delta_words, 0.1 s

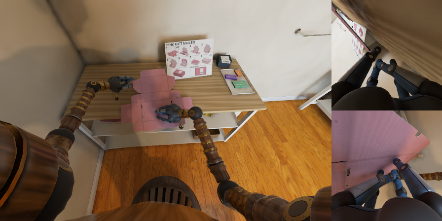R -33 788 523, -73 57 38, -65 -75 -12, 0, tips 0 26 162, 31 9 189, -1 35 190, -32 5 190. L -297 747 800, 70 41 58, -31 91 -26, 0, tips 0 -26 162, 32 -5 190, -1 -35 190, -32 -4 190. Base. Head 8 55. Camera 1609, 0 82 57, 100 0 0

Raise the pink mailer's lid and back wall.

R left 1 down 3 away 1 tipaway 0t500501499i504490501m500498500r500499500 L right 21 down 1 away 8 tipaway 0t500499499i501499500m500502500r501500499 E501500
